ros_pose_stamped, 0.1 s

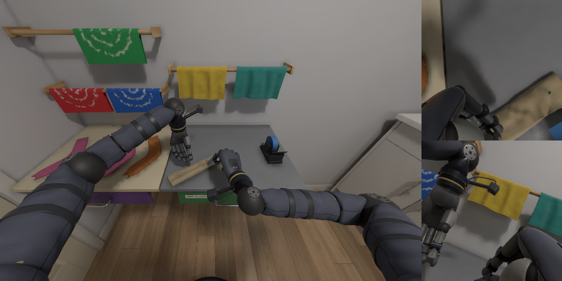R 524 -18 905, 65 38 -66, 71 1 71, 0, tips 13 41 125, 19 50 125, 6 45 63, -10 43 56, -22 41 51. L 564 89 876, -56 -36 -75, -63 -40 67, 0, tips 14 -43 124, 22 -52 126, 4 -52 125, -12 -51 122, -28 -53 109. Base. Head 0 39. Camera 136 0 1318, 78 0 -63, 0 -100 0
right_pose: {position: {x: 0.5241, y: -0.0183, z: 0.9053}, orientation: {x: 0.586, y: 0.697, z: 0.390, w: 0.138}}
right_gripper: {position: 0.0000}
right_thumb: {thumb_x: 0.0128, thumb_y: 0.0408, thumb_z: 0.1248}
right_index: {index_x: 0.0185, index_y: 0.0501, index_z: 0.1253}
right_middle: {middle_x: 0.0063, middle_y: 0.0449, middle_z: 0.0627}
right_ring: {ring_x: -0.0100, ring_y: 0.0430, ring_z: 0.0557}
right_little: {little_x: -0.0217, little_y: 0.0414, little_z: 0.0510}
left_pose: {position: {x: 0.5643, y: 0.0893, z: 0.8765}, orientation: {x: 0.820, y: -0.448, z: -0.172, w: 0.312}}
left_gripper: {position: 0.0000}
left_thumb: {thumb_x: 0.0142, thumb_y: -0.0432, thumb_z: 0.1237}
left_index: {index_x: 0.0219, index_y: -0.0524, index_z: 0.1260}
left_middle: {middle_x: 0.0039, middle_y: -0.0516, middle_z: 0.1247}
left_ring: {ring_x: -0.0124, ring_y: -0.0509, ring_z: 0.1217}
left_little: {little_x: -0.0280, little_y: -0.0531, little_z: 0.1091}
base: {forward: 0.0000, left: 0.0000, turn_left: 0.000}
head: {pan: -0.001, tilt: 0.681}

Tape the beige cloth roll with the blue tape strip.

right_pose: {position: {x: 0.5151, y: 0.0111, z: 0.8923}, orientation: {x: 0.578, y: 0.689, z: 0.414, w: 0.137}}
right_thumb: {thumb_x: 0.0168, thumb_y: 0.0598, thumb_z: 0.1174}
right_index: {index_x: 0.0198, index_y: 0.0325, index_z: 0.1172}
right_ring: {ring_x: -0.0102, ring_y: 0.0433, ring_z: 0.0555}
right_little: {little_x: -0.0214, little_y: 0.0414, little_z: 0.0511}
left_pose: {position: {x: 0.5651, y: 0.0901, z: 0.8765}, orientation: {x: 0.820, y: -0.448, z: -0.172, w: 0.312}}
left_gripper: {position: 0.0003}
left_thumb: {thumb_x: 0.0144, thumb_y: -0.0457, thumb_z: 0.1229}
left_index: {index_x: 0.0215, index_y: -0.0494, index_z: 0.1246}
left_middle: {middle_x: 0.0041, middle_y: -0.0504, middle_z: 0.1251}
left_ring: {ring_x: -0.0124, ring_y: -0.0510, ring_z: 0.1217}
left_little: {little_x: -0.0280, little_y: -0.0530, little_z: 0.1091}
base: {forward: -0.0002, left: 0.0000, turn_left: 0.000}
